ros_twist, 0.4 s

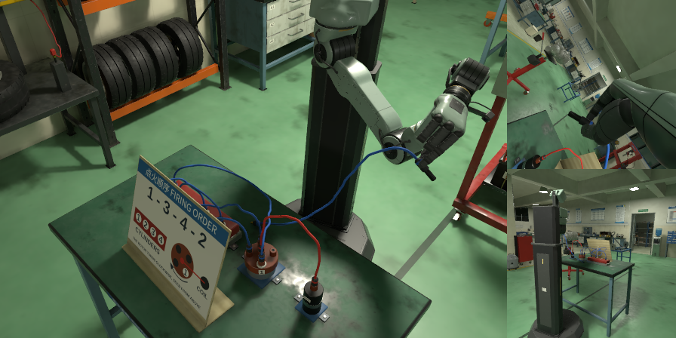R 579 385 1274, 53 -37 -77, 85 18 50, 4, tips 22 38 149, 22 69 150, 8 55 75, -14 52 67. Base. Camera 1470 389 1920, -68 -35 -64, -45 90 -1

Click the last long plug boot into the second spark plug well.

twist: {linear: {x: -0.106, y: -0.063, z: 0.202}, angular: {x: -0.01, y: -0.10, z: 0.46}}
gripper: {position: 0.000}
thumb: {thumb_x: 0.002, thumb_y: 0.015, thumb_z: -0.005}
index: {index_x: 0.006, index_y: -0.015, index_z: -0.005}
middle: {middle_x: 0.000, middle_y: -0.003, middle_z: 0.003}
ring: {ring_x: 0.000, ring_y: 0.000, ring_z: 0.000}
cmd_vel: {linear: {x: 0.000, y: 0.000}, angular: {z: 0.000}}
